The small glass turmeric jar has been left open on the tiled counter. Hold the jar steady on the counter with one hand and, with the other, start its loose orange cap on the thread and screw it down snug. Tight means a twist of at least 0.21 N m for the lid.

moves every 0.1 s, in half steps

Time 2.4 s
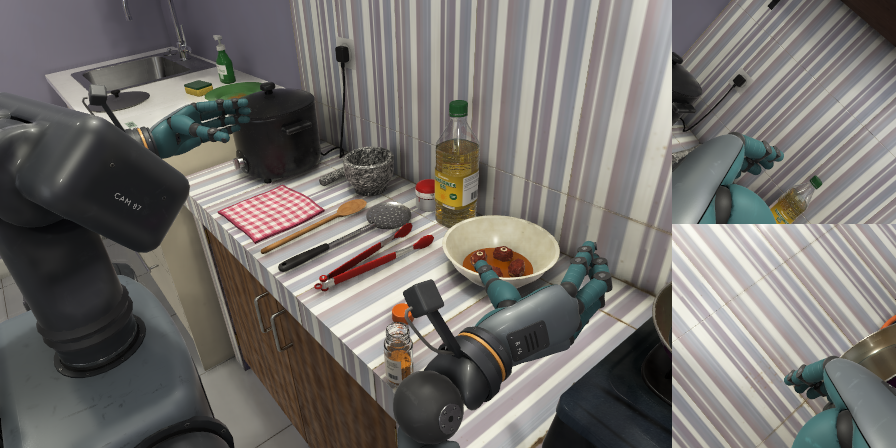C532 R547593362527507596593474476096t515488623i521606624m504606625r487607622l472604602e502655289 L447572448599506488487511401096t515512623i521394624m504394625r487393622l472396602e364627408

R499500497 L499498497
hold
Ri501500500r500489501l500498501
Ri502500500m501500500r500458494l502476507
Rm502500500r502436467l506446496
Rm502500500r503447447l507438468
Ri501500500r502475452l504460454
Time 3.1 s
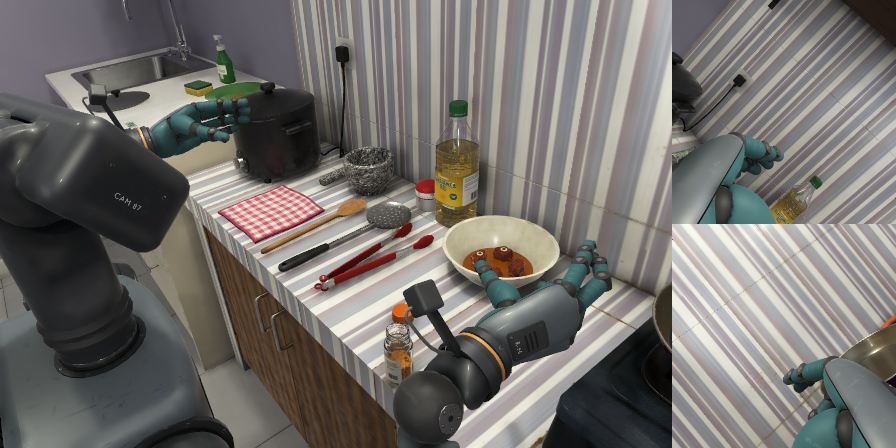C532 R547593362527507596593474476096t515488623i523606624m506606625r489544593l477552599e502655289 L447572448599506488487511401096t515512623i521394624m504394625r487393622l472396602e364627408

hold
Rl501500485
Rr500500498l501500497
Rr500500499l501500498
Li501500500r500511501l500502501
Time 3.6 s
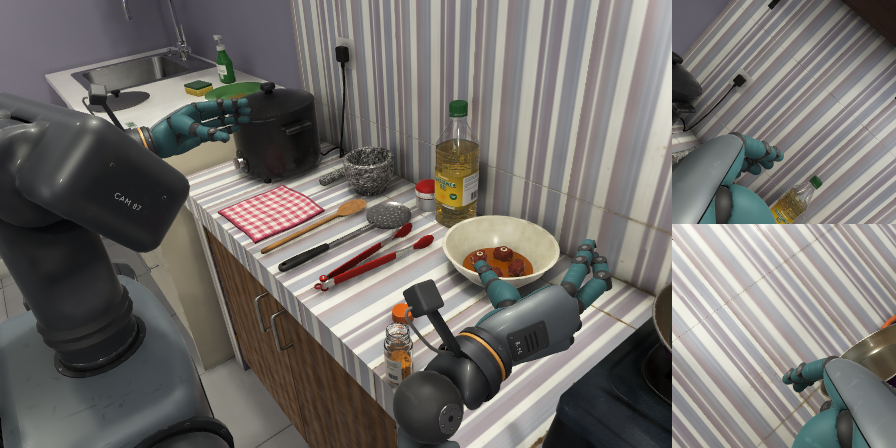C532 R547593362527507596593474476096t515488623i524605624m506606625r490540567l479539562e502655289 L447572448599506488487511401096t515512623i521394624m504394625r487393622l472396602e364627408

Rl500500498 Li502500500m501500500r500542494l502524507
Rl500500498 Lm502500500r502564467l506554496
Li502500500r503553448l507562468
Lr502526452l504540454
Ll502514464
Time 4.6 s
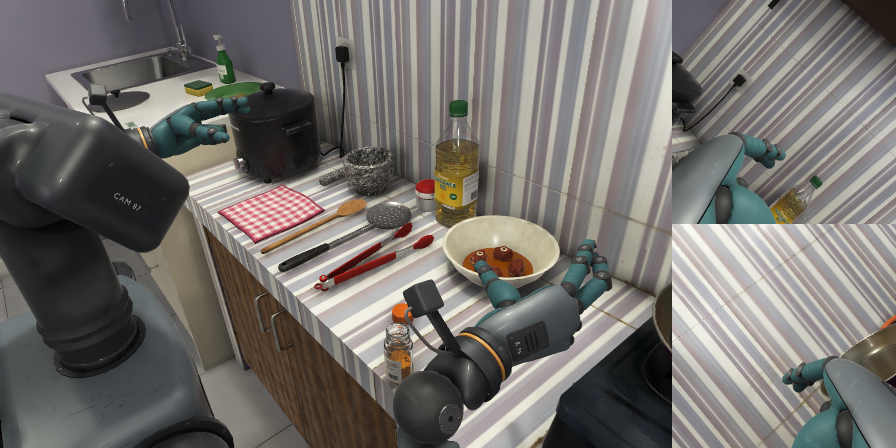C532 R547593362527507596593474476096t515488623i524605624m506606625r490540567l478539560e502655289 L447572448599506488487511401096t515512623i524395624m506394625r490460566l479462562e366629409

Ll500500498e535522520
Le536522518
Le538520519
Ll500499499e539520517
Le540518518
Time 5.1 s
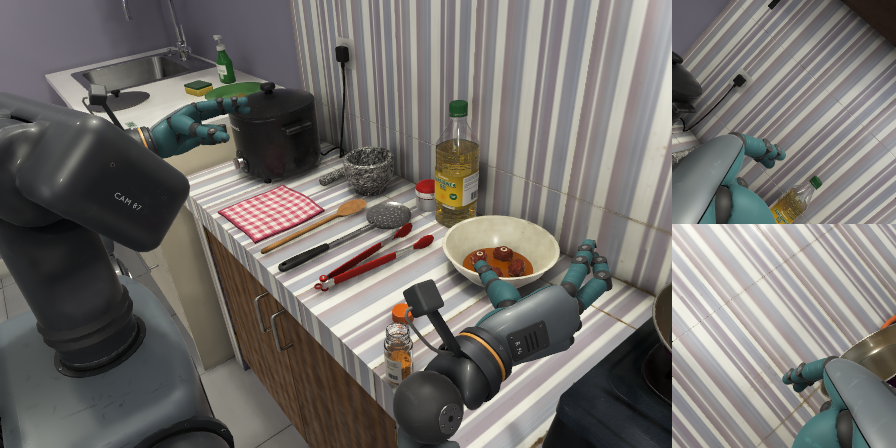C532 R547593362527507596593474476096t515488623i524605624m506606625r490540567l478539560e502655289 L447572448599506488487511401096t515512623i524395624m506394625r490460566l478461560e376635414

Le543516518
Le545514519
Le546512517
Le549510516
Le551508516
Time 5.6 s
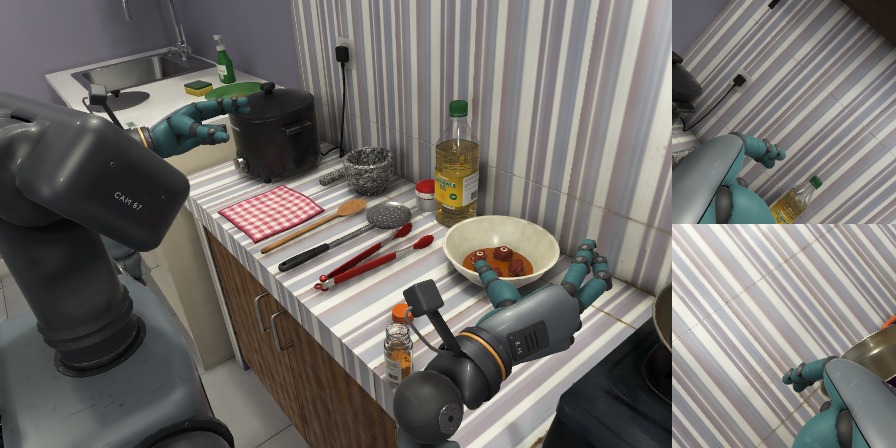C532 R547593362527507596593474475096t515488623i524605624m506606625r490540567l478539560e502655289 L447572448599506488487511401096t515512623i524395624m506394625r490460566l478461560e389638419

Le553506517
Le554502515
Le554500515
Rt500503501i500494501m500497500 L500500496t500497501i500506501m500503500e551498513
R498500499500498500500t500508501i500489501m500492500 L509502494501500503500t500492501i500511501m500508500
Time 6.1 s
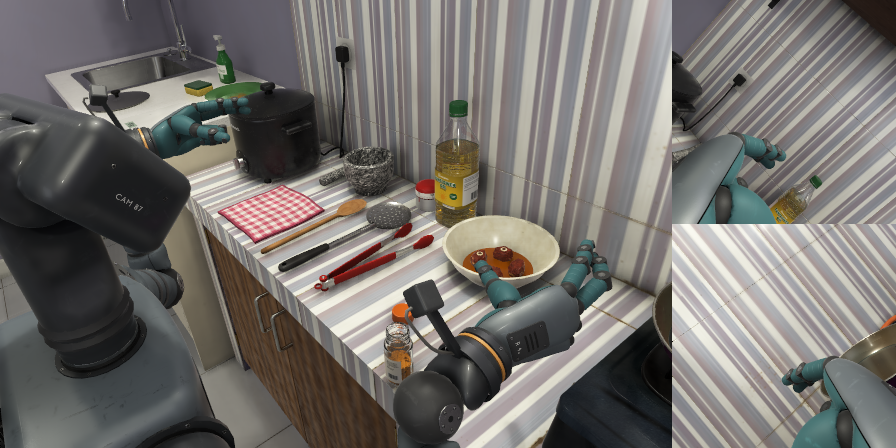C532 R547593362527507596594474476096t515489623i524602625m506605625r490540567l478539560e503655289 L448572448599506488487511401096t515511623i524398625m506395625r490460566l478461560e403639423

R494502501499496502500t500512501i500486501m500488500 L519504488503498507500t500488501i500514501m500512500
R491506506498490503500t500512501i500495500m500488500 L539512479505496515500t500488501i500512500m500512500
R488510511496486507500t500505500i500496500m500495500 L559520473505496522500t500488500i500509500m500512500
R485516512493484507500t500504500m500495500 L580526467506496528500t500495500i500504500m500505500
R482520514493482507500t500510500i500494500m500496500r500500499l501500499 L590528462508494529500t500496500i500503500m500505500
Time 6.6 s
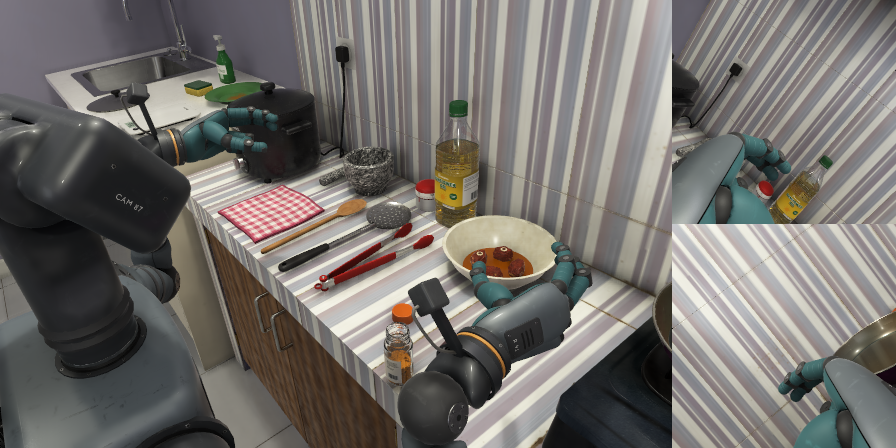C532 R543596365515512598597478487075t515502624i524591626m506592625r490540566l478539560e504654287 L463578442597525492488513402068t515495625i524413626m506411625r490460566l478461560e402636424

R481522512496482507500t500502500i500499500m500498500 L587526463508494529500t500497500m500502500
R480522509496482507500t500510500i500495500m500495500 L579524464507494526500t500483499i499508500m500508499r500500498l501500498
R479522508494484506500t500496500i500502500m500501500 L572524467506494525500t500499500i500501500m500501500r500501500l501500500
R480524506494484506500t500497500m500501500 L571528469506496525500t501486499i500507500m500508499r500500499l500500499
R478526505496484507500 L569530470506496525500t500506500i500496500m500498501r500500501l500500501
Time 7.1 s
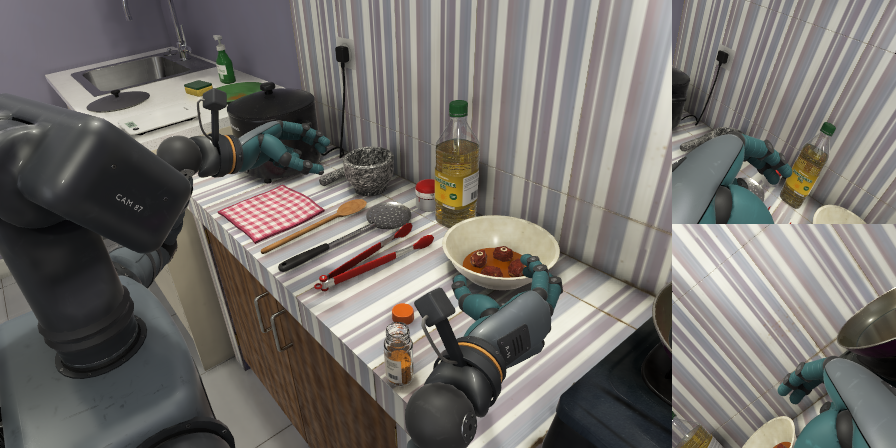C532 R537603368499517599599484504070t515505625i524590626m506590625r490540566l479539559e503654282 L485587434588548499490516402051t516485624i524419626m506418625r490460565l479461559e403621432

R475534503493482507500 L571536466506494528500i500497500
R468542501493480507500 L574542461506494532500r500500501e596468508
R464548497493480507500 L569550458507496535500e590468500
R460554492493480507500 L562558458507496535500e573466496
R459556491495482508500 L552566459505496534500t500501500e561464493
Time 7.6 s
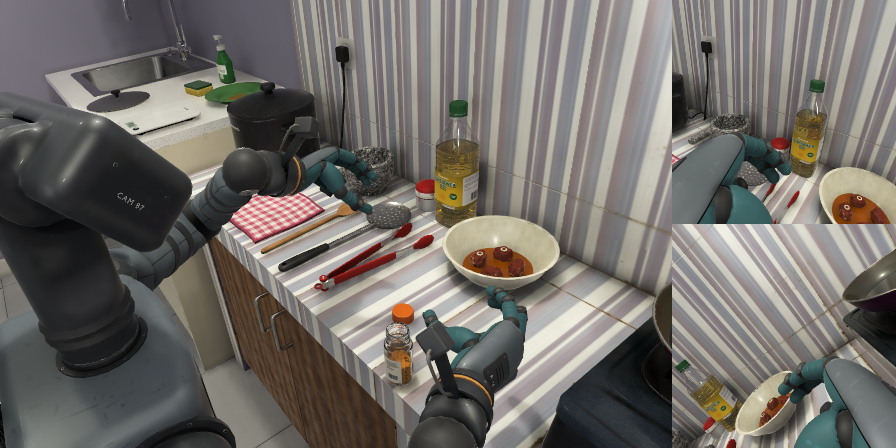C532 R527616368480523595597492522072t515504625i524590626m506590625r490540566l479539559e498654272 L502601424569572507489519402061t515491624i524415626m506415626r490460566l479461560e425612433

R460556489496484507500 L543572461505498534500e549462493
R462556486494484506500 L535578463505498534500e547464489
R466554483495486504500 L526582462504498535500e546464486
R470546484497490505500 L518584464502498534500e542468486
R474540486497492505500 L509584468501498532500e537474486
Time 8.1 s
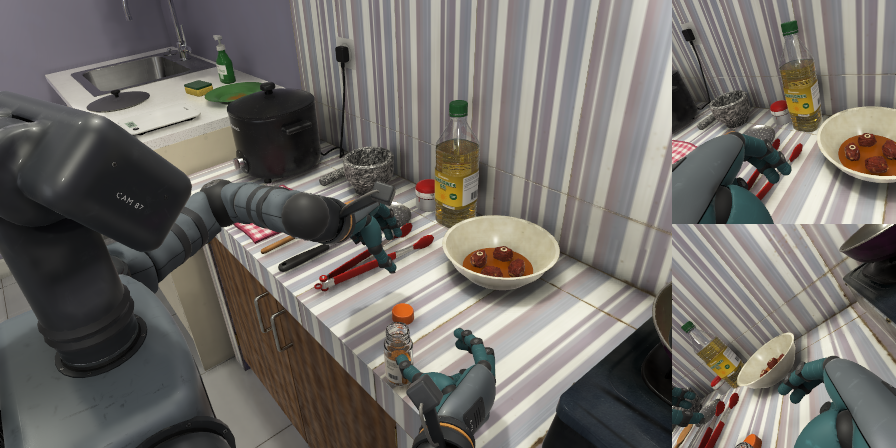C532 R518630364467525591594499534072t515504625i524590626m506590625r490540566l479539559e488652258 L510624414543590511486519403062t515492624i524415626m506415626r490460566l479461560e438602430

R478532491496492502500e490486470 L501576472502498527500e533478485
R482524491e494484475 L498560477501500522500e527480486
R488516493499496502500e493490484 L498542485500500514500e518484490
R490510496e497496493 L496526491499500509500e511490493
R494506499 L496512495e504494498
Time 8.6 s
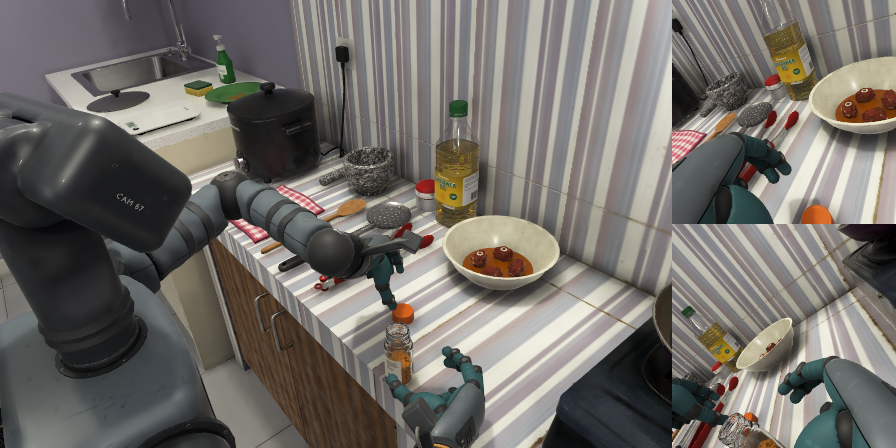C532 R514636362463525590593501538072t515504625i524590626m506590625r490540566l479539559e485649253 L509637410529595512484517403062t515492624i524415626m506415626r490460566l479461560e445597427

R496502500
hold
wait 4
R496498500
hold
hold
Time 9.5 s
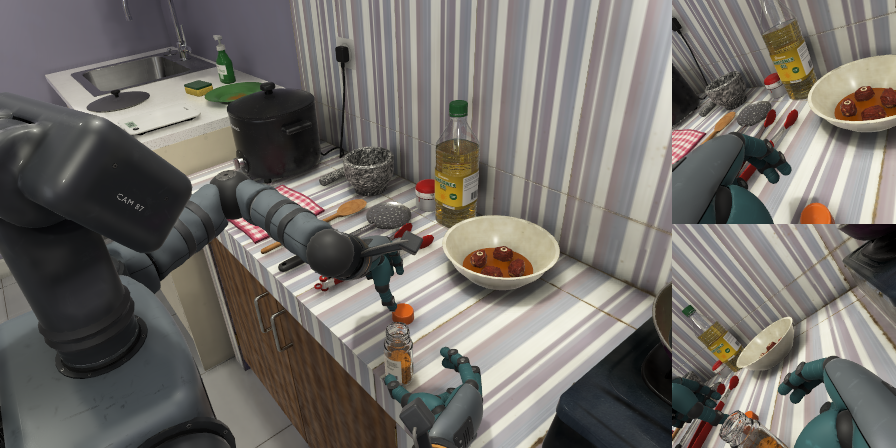C532 R514636362463526589593500538072t515504625i524590626m506590625r490540566l479539559e485649252 L509637409529595512484517403062t515492624i524415626m506415626r490460566l479461560e445597427

hold
R496502507t500503500i500496500m500496500 L499504502500500504500t500496500i500504500m500505500
R493506515t500504500m500495500 L503512502495500511500t500494500i500502500m500503499e509490494
R490512527i500496500 L510522504493500519500t501480498i500509499m500509498r500500498l500500498e511482493
R485518535t500503500i500496500m500495500 L513528506490500524500t500499500i500501500m500501500r500500501l501500500e516482489
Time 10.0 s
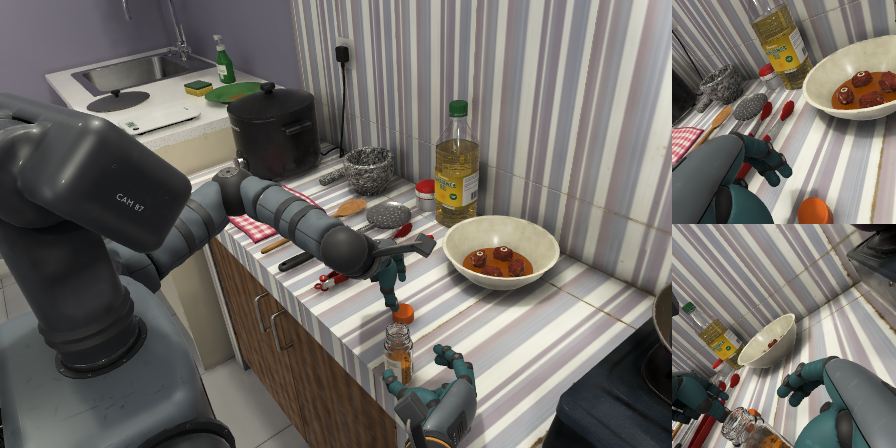C532 R513638367463525589593500538064t515507625i524586626m506586625r490540566l479539559e484652256 L510641410518598508482511402045t516480624i523421625m506421624r490460565l478461559e446595426

R484516537499500497500t500503500i500496500m500496500 L514534508489500526500t501487498i500508499m500508499r500500499l500500499e521486485
R485514535t500503500i500496500 L512534507491500522500t499508501i500498500m500498501r500500501l500500501e520498487
R485514531t500503500 L507534504494500517500e515510491
R485512528t500508499i500496499m500495499 L503534502495500511500e511514493
R489510521t500501500i500499500m500499500 L502528501496500507500
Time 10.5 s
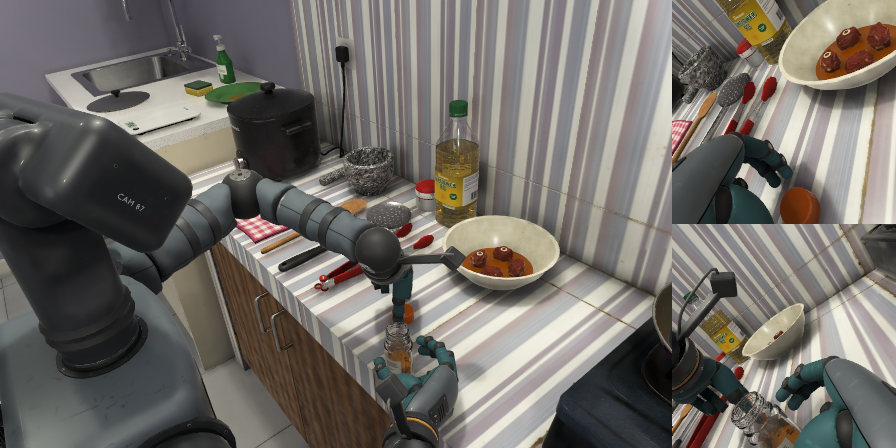C532 R509642376464526589593500538052t515513624i523580625m506580625r490540566l479539559e481659267 L512650411501600501481501402051t515486625i524420625m506420625r490460566l478461560e451595423

R492506514t500506500i500497500m500497500 L498520499
R496502507t500498500i500502500m500502500 L498510499
Ri500501500 L498502499
R498500499
hold
Rt500503500i500497500m500498500 Lt500496500i500503500m500503500
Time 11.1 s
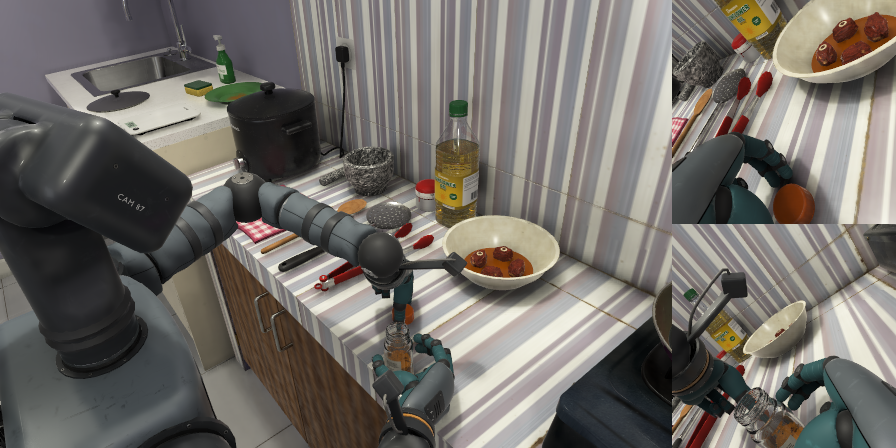C532 R509643377464526589593500538055t515512624i524582625m506582625r490540566l479539559e480660269 L512652411500600500482500402052t515487625i524420625m506420625r490460566l478461560e451596423

Rt500505500i500495500m500496500 L498500499502502501500t500494500i500505500m500505500
Rt500505500i500495500m500496500
Rt500504500i500495500m500496500 L498498499500504500500t500495500i500505500m500505500
Rt500504500i500495500m500496500 Lt500495500i500504500m500505500
Rt500504500i500495500m500496500 L497498501500504500500i500504500m500505500
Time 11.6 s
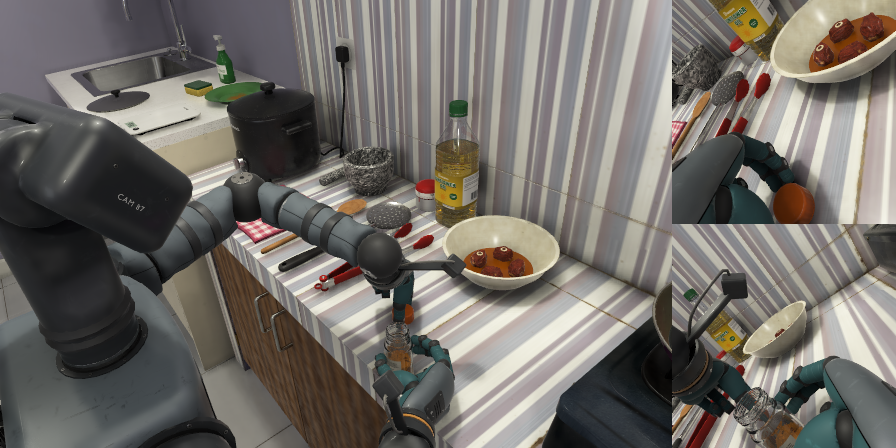C532 R509643377464526589593500538043t515518624i524575625m506576625r490540566l479539559e480660269 L512652411500600500479500402038t515480625i523426625m506427625r490460566l478461560e451596423

Rt500504500i500495500m501496500 Lt500495500i500504500m501505500
Rt500499500i500501500m501496500 L498500499500502500500t500499500i500501500m501505500
Ri500501500m500499500 L498500499500504500500t500498499m500501499
Rt501516497i499492498m499494498r500500499l500500499 Lt502482495i499507498m499507497r500500499l501500499
Rt503533491i498483496m499487496r500500497l500500497 L498498499500502500500t503467489i498514496m499513494r500500497l501500497
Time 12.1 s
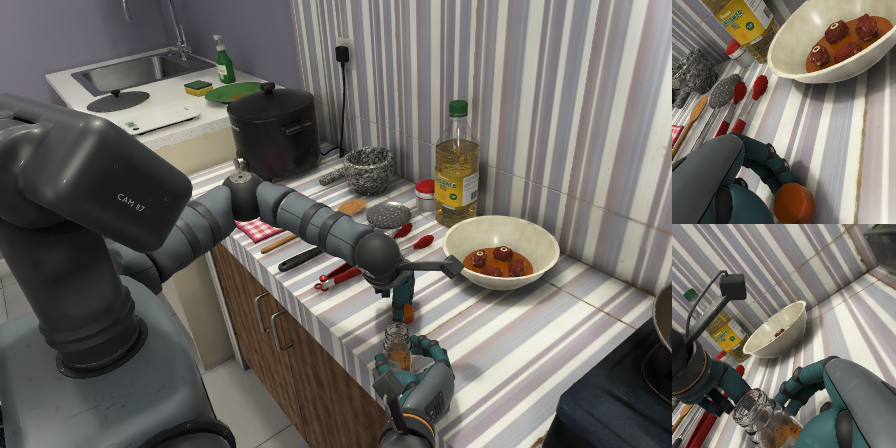C532 R509643377464526589593500538040t515518624i524573625m506573625r490540565l479539559e480660269 L512652411499600500476500403033t515477624i524428625m506430625r490460566l478461560e451596423

Rt504543484i498478494m499481493 L497488493t503469490
Rt504540485r500500497 L497472486t503472491i499515497r500500497
R498500499t504541484i498477494m500480493r500500497l501501498 L495450473m500514496r500500497l501499497e509462489
R498502499l501501498 L493430462500498500500e513432480
Rr500500497l501501498 L493416455500496500500i498515496r500500497e512412470
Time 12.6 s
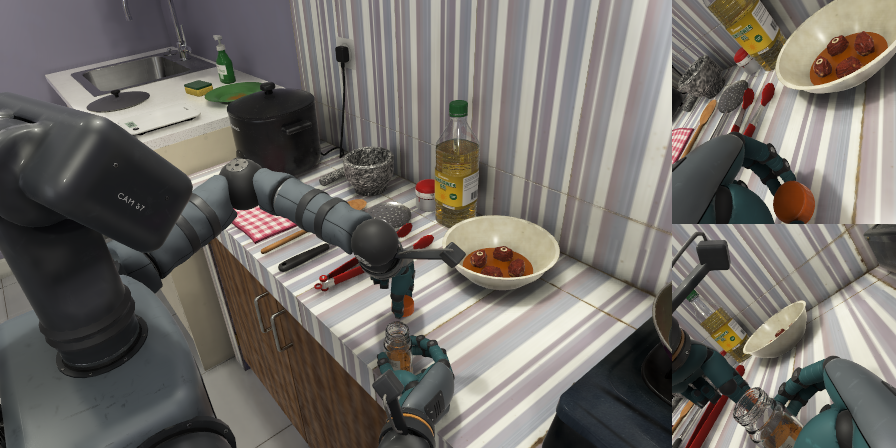C532 R508643377464526589593500538036t516521624i524572625m507572625r490540561l479540555e480660269 L512642406500600501476500403030t515475624i524429625m506431625r490460561l479460555e452587421

Ri497478493r500501497l500500498 L492414448500496500500m500513495r500499497l500500498e508406460
L489420441500496500500t503470489i497516495m500514494l500500498e506406449
Rr500501498l500500498 L488428436500496500500t503468488i498517495m500515494r500499497l500500498e507422448
L489452434500496500500l500499498e514454455
L489478434t503466487i498518495r500499498e518472457
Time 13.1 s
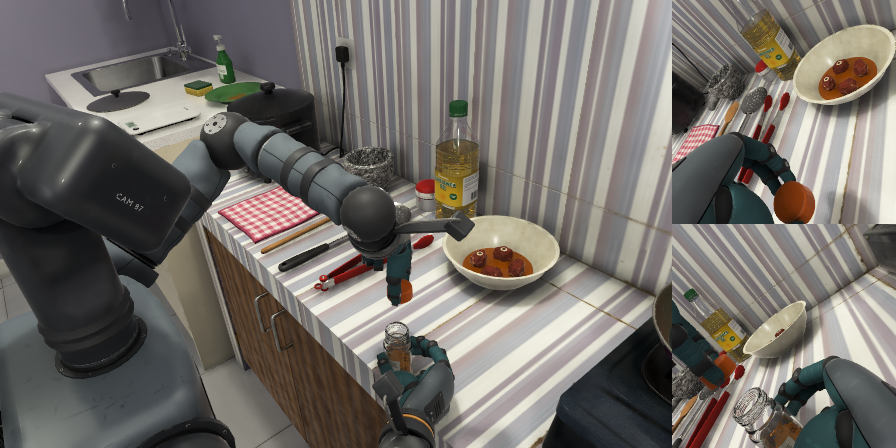C532 R508643377464526589593500538036t516521624i524572625m507572625r490541558l479540553e480660269 L509623390500600501480501402030t515475624i525429625m506431625r490459557l479460552e454566409

Rr500501499l500501499 L491496443497498501500t504464486m499516494e516476460
L493506455m499517493r499499499l500499499e515486469
L493510470r499498499
Rr500501499l500501499 L494510480500500500500
L495506490
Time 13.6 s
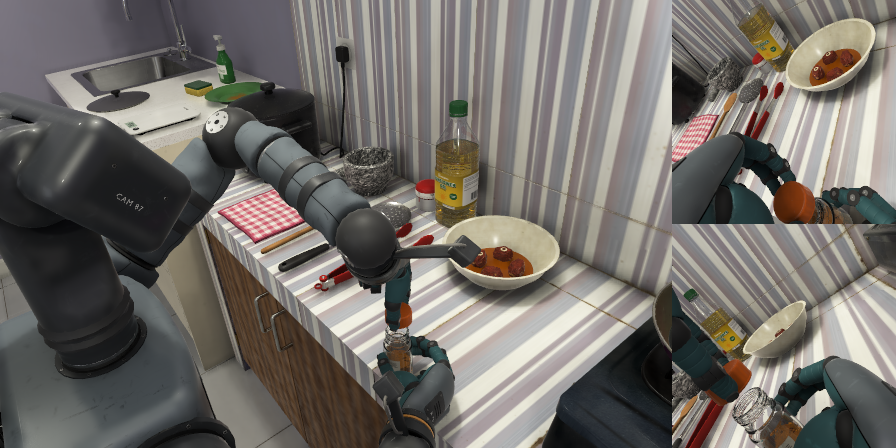C532 R509643377464526589593500538036t516521624i524572625m507572625r490542557l478541552e480660269 L508624379500600500481500402030t515475624i524429625m506431625r490457556l478458551e458562401

hold
hold
hold
L497504501
L496508500
L496510500
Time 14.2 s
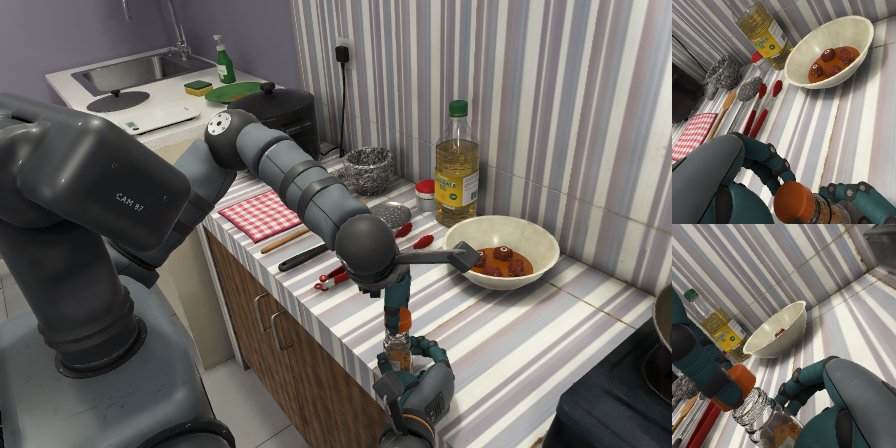C532 R509643377464526589593500538036t516521624i524572625m507572625r490542556l478542551e480660269 L507625378500600500481500402030t515475624i524429625m506431625r490457556l478458551e458563401

L496510500
L496510500
L497510501
L497508501
L498508499
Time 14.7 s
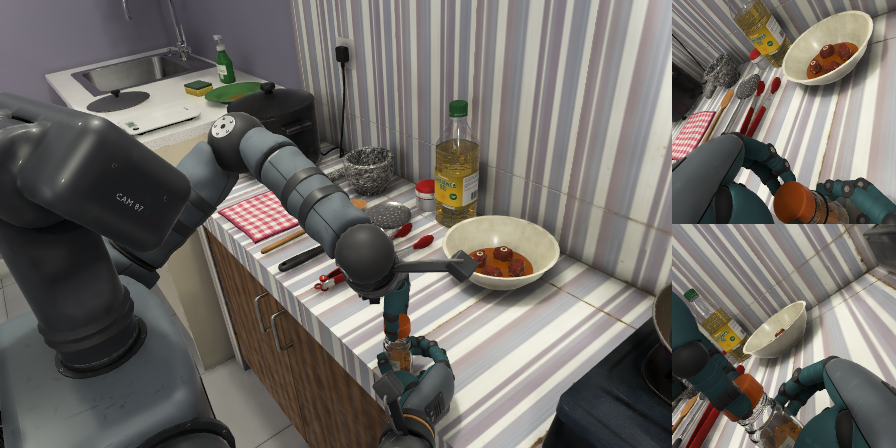C532 R509643377464526589593500538036t516521624i524572625m507572625r490542556l478542551e480660269 L507628378500600500481500402030t515475624i524429625m506431625r490457556l478458551e459564402

hold
hold
hold
L497504501
L497508501
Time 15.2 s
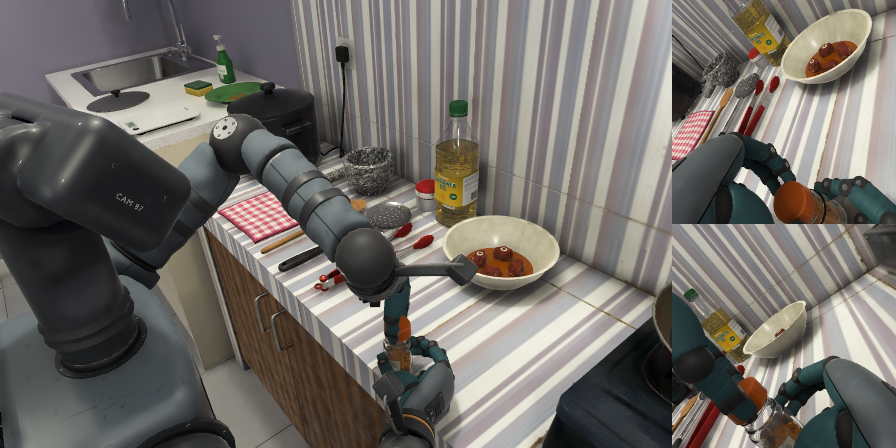C532 R509643377464526589593500538036t516521624i524572625m507572625r490542556l478542551e480660269 L507629378500600500481500402030t515475624i524429625m506431625r490457556l478458551e459565402

L497508501i497519494m500516493
Rt502541483m499481493r499501500 L497506501500504500500
L497504501500520500500
L497502501500542500500
L498500499500566500500
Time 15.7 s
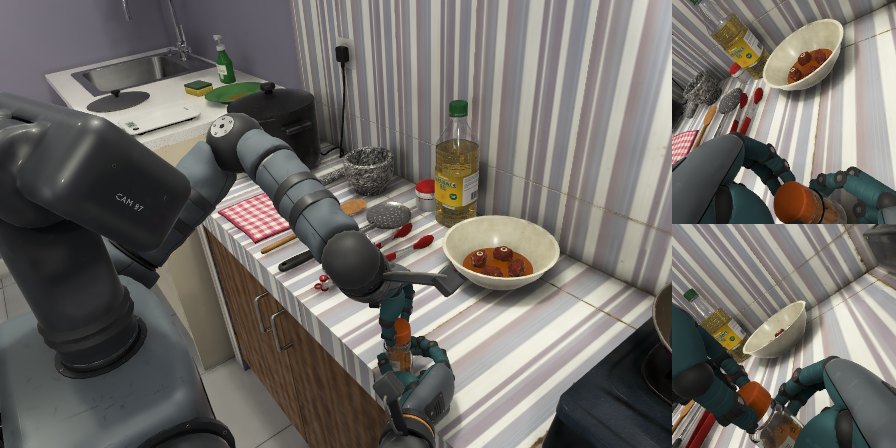C532 R509643377464526589593500538036t516521624i524572625m507572625r490543556l478542551e480660269 L507630378499600501460500408030t515475624i524429625m506432625r490457556l478458551e458565405

L498500499498584499500e451504556
L498502499498592499500
L498502499500592500500
L497502498499592502500t505461483i497521494m499518493e436530561
L497502498499592502500
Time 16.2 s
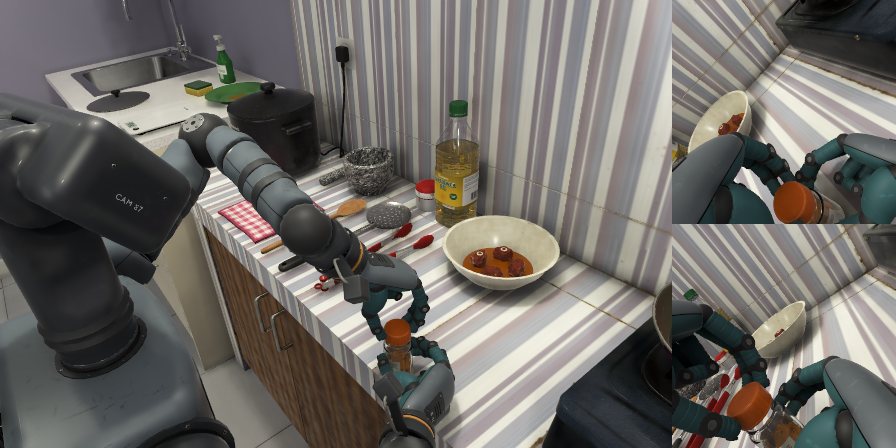C532 R509643377464526589593500538036t515521624i524571625m507571625r490543556l478542551e480660269 L507630379500600501404500470030t515475624i523429625m505431625r490457556l478458551e442569421

L497502498499590502500
L497502498499586502500
L497502498497582501500
L497502498497578501500
L497502498499578502500e506552513
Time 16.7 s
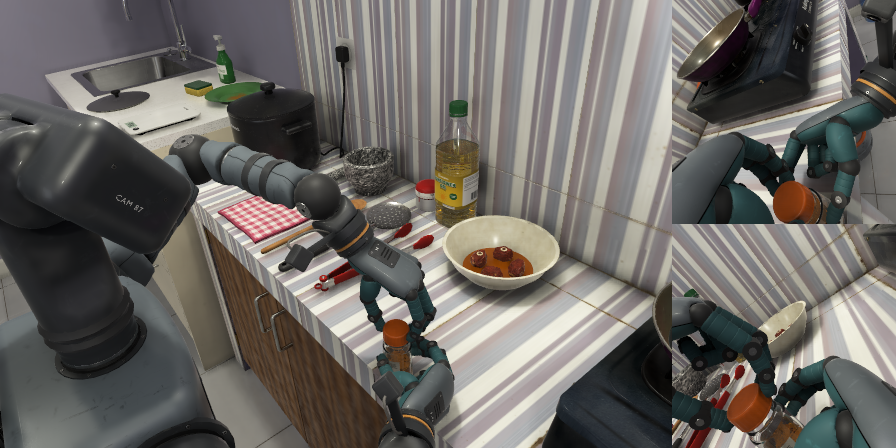C532 R508642377464526589593500538036t515520624i524571625m507571625r490543556l478542551e480660269 L507630379501600501411500546030t515474624i523428625m505431625r490457556l478458551e433581430

L497502498501582503500e524568508
L497502498501586503500
L497502498499590502500
L495502497499588502500t503462484i498522493
L495502497499574502500
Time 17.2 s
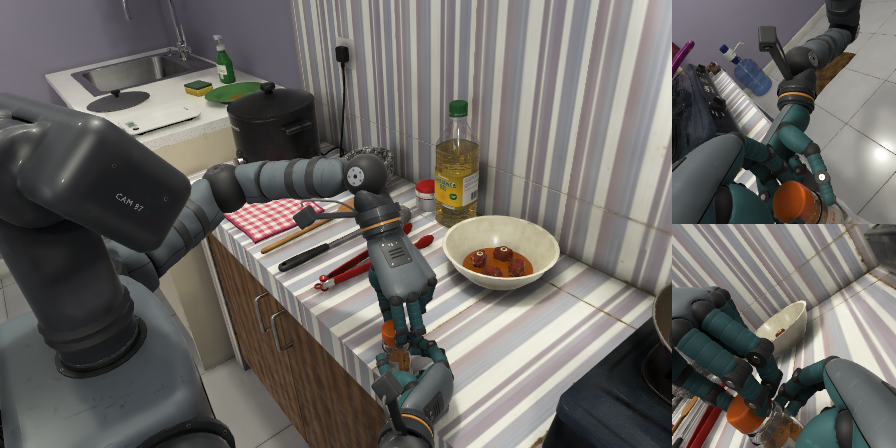C532 R508642377463526589593499538036t514520624i524571625m507571624r490543556l478542551e480660269 L507631379501600500470500595030t515475624i523428625m505431625r490457556l478458551e443594428

L495502497502552501500
L495502497502528501500
hold
Rt505542483i498480494m499482494
hold
Lt503474491i499514496m501512495
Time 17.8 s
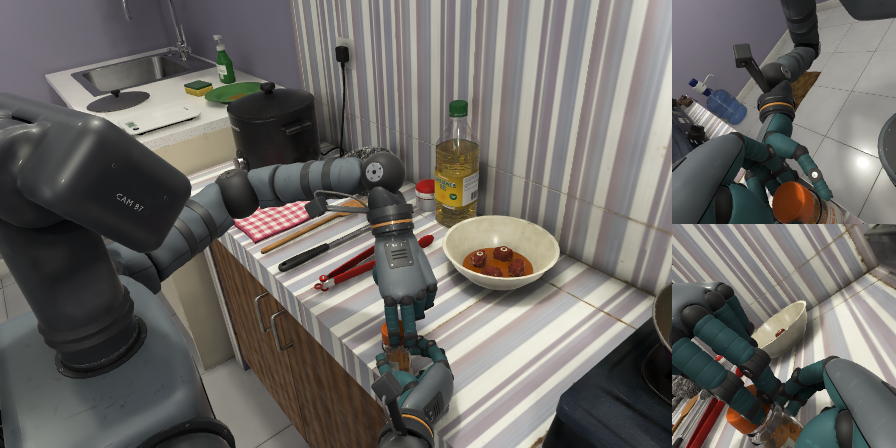C532 R508643377464526589593499538036t515520624i525571625m507571625r490543556l478542551e480660269 L507631379501600500487500599029t514475624i523429625m505431625r490457556l478458551e448595425

L497502498501498503500t501494498i500503499m500503499
L497502498501496503500t500501500i500499500m500499500
L496502500502496501500t500501500i500498500m500498500
Lt500501500i500498500m500498500
L496500500502496501500i500497500m500498500
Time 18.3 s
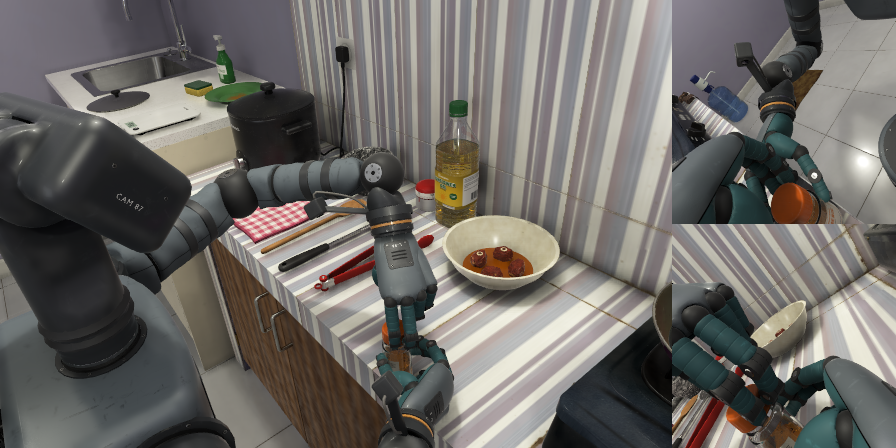C532 R508643377464526589593500538036t515520624i525571625m507571625r490543556l478542551e480660269 L507631378500600500485500599036t513478624i523427625m505429625r490457556l478458551e447595426

L497500498500490500500t501507500i500493500m500493500r500501502l500501501
L498500499500474500500t502509500i500493500m501490500r501504503l501503503
L497500501500452500500t502508500i501496500m501492500r500501505l500501504e468488518
L497498501500430500500t501503500i501500500m501498500r500501504l500501503
L497498501500418500500t500499500r500500507l501500506
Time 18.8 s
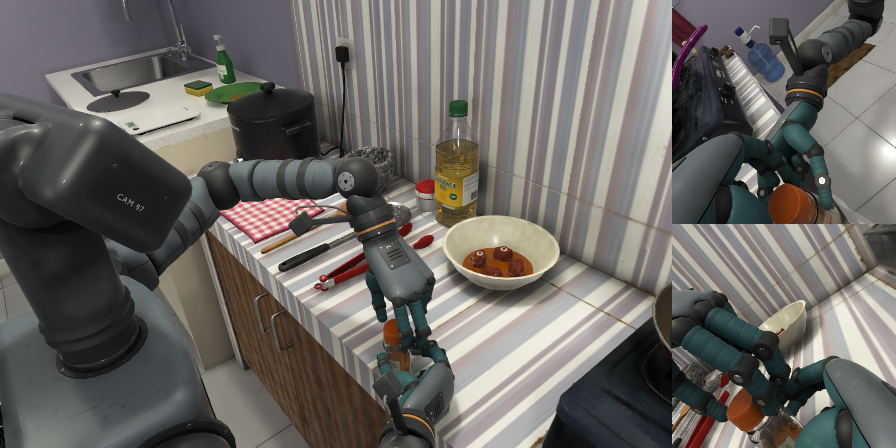C532 R508643377464526589593500538036t516521624i525571625m507571625r490543556l478542551e480660269 L507631379500600500445500584051t515487624i524421625m506420625r490459561l478460555e440593429

L498498499500416500500m501502500r500501505
L499498497500418500500r500500504e471458505
L499498497500418500500
L498498499500418500500r500500501
L498500499500418500500
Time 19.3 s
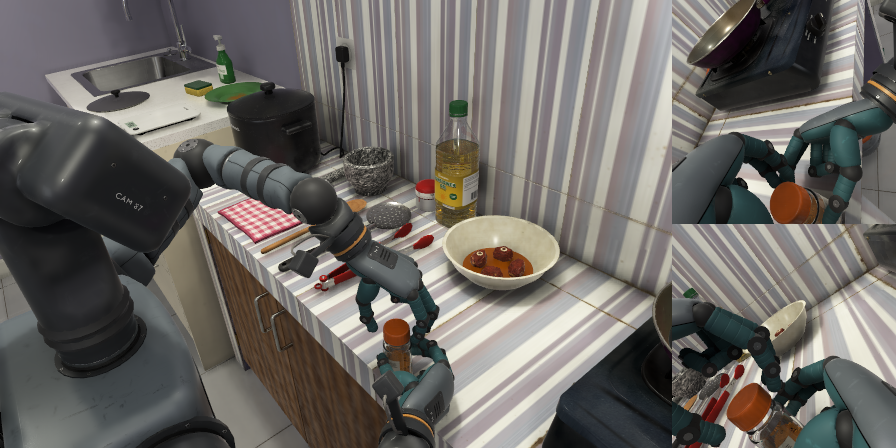C532 R508643377464526589593500538036t516521624i525571625m507571625r490543556l478542551e480660269 L507631379499600501402499522049t515485624i524421625m506421625r490460566l479460559e434583430

L498500499500414500500
L501498498501412498500
L501498498501410498500
L499498497498410499500e561466448
L498500499498410499500
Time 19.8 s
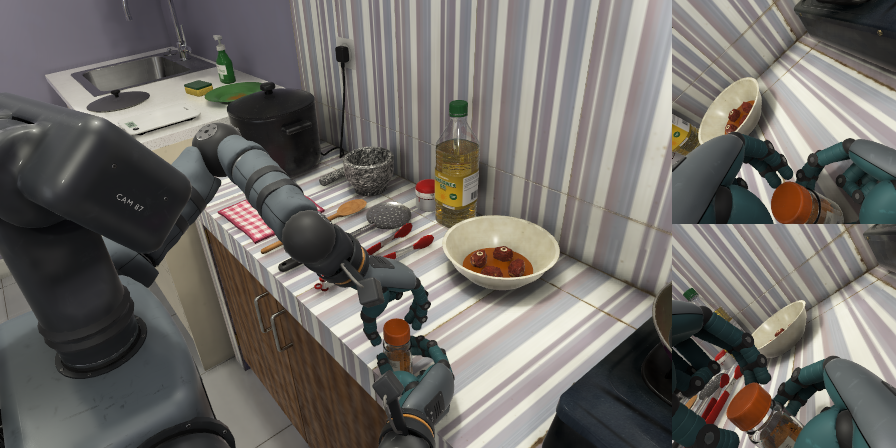C532 R508643377464526589593500538036t516521624i525571625m507571625r490543556l478542551e480660269 L507631378500600500418500443049t515485624i524421625m506421625r490460566l479460559e446574420

L497500501500410500500
L498500499500410500500
L498498499500422500500e546490446
L498500499500440500500e528478451
L497498501501464498500
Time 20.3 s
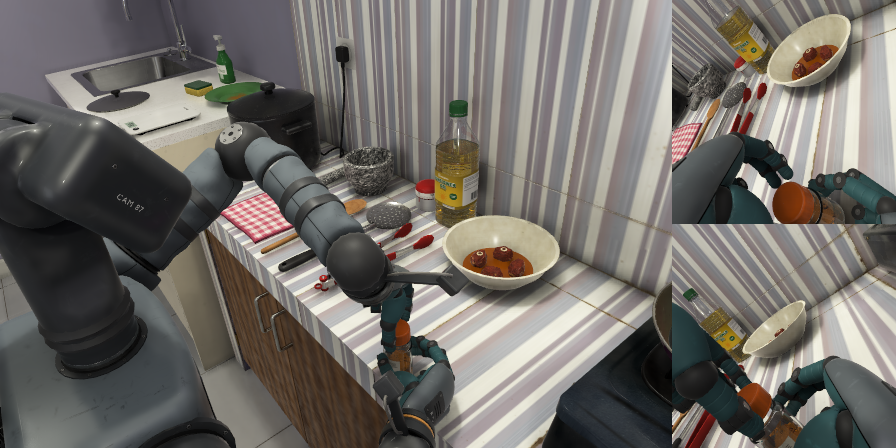C532 R509643377464526589593500538036t516521624i525571625m507571625r490543556l478542551e480660269 L507631378500600500474500404049t515485624i524421625m506421625r490460566l479460559e459569405

L497498501
L497500501500498500500
hold
Lt500499500i500501500m500501500
L498500499500502500500t500495500i500505500m500505500
hold
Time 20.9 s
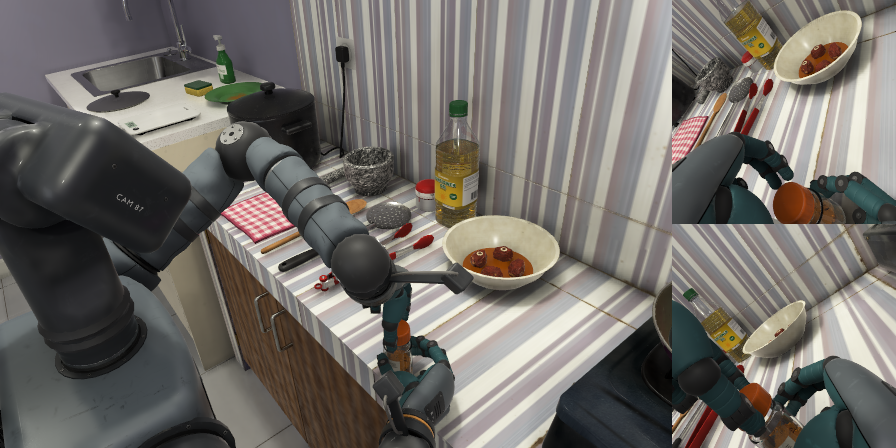C532 R509643377464526589593500538036t516521624i525571625m507571625r490543556l478542551e480660269 L507631378500600501476501403044t515483624i524424625m506424625r490460566l479460559e460568404

L497500501500504500500i500504500m500504500
Lt500496500i500504500m500504500
L497500501500504500500i500504500m500504500
Lt500497500i500504500m500504500
L498498499500504500500t500497500i500499500m500504500
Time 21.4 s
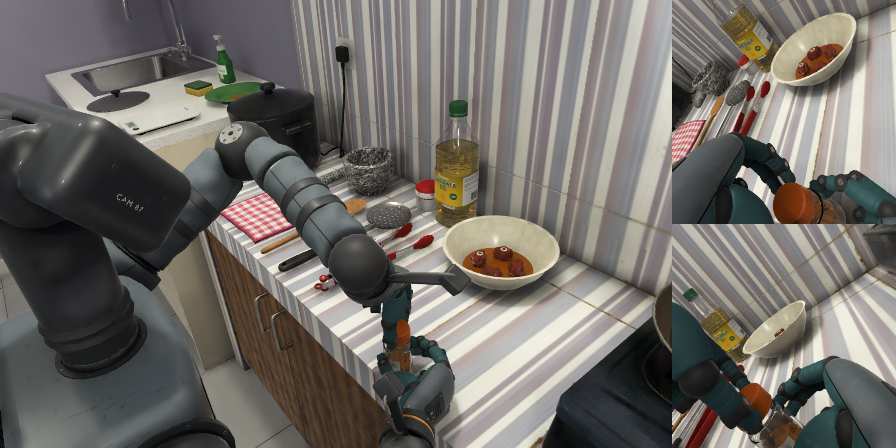C532 R509643377464526589593500538036t516521624i525571625m507571625r490543556l478542551e480660269 L507631378500600501473501404035t515479624i524428625m506430625r490460566l479460559e460568405

Lt500499500i499500500m500501500
L497500501498516499500t501483496i499508498m500507497r500500498l500500499
L497500501498536499500t503470491i498516497m499514495r500500497l500500497e479494522
L497500501500558500500
L497500501500576500500i498516496m500514495r500500497
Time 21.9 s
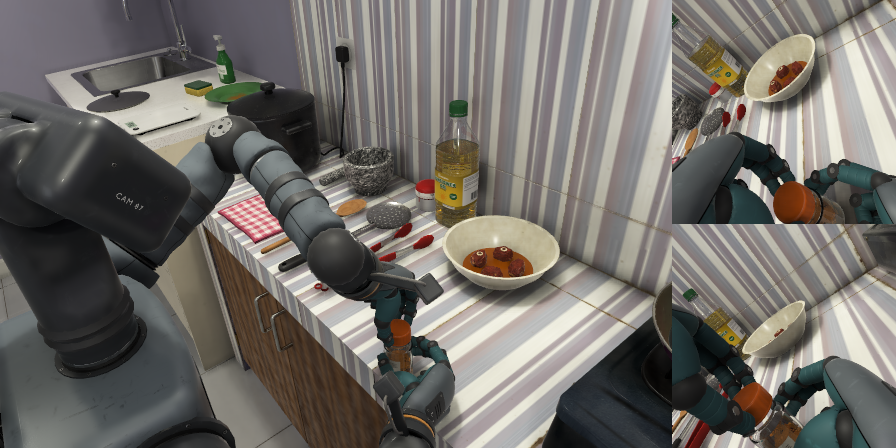C532 R509643377464526589593500538036t516521624i525571625m507571625r490543556l478542551e480660269 L507631378500600501442500418030t516476624i523429625m505432625r490460563l479460557e455568409

L497500501500586500500r500500497l501499498
L498500499500588500500t502473491l501499498e438522561
L498502499499590502500r500500497l501499498
L497502498499590502500t502471490i498516496l500500498
L497502498500588500500t502469489i498517495m499515494r500499497l500500498e447534543
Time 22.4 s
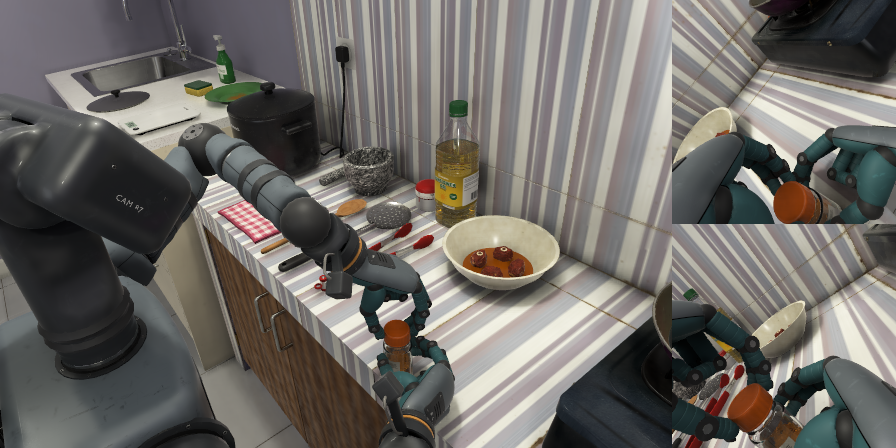C532 R508643377464526589593500538036t516520624i525571625m507571625r490543556l478542551e480660269 L507631379500600501401500488030t515476624i523429625m506431625r490460559l479459554e440575425

L497502498500586500500t503466486i498519494m499517493l500500498
L497502498499582502500t504462483i498522493m499519492r500499498l500499498
L497502498497580501500t504462484
L498502496497580501500r499499499
L496502495499582502500e521556504
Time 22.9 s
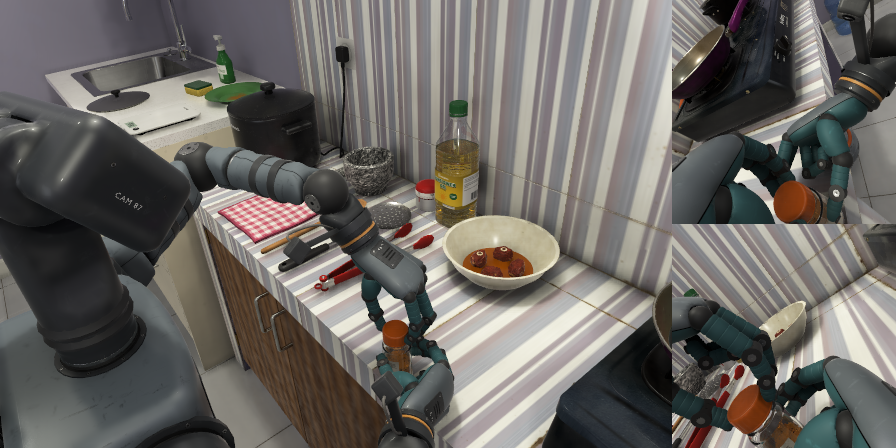C532 R508643377464526590593499538036t516520624i525570625m507571625r490543556l478542551e480660269 L507631379500600500419500559029t518475624i524429625m505433624r490458557l478459552e433584431

L496502495501580503500
L494502494499570502500t499462484m501517493r500499499
Rt505543483m499484495 L493502493499554502500
L492502495499530502500t494462483m501515493r500499499l500500499
hold
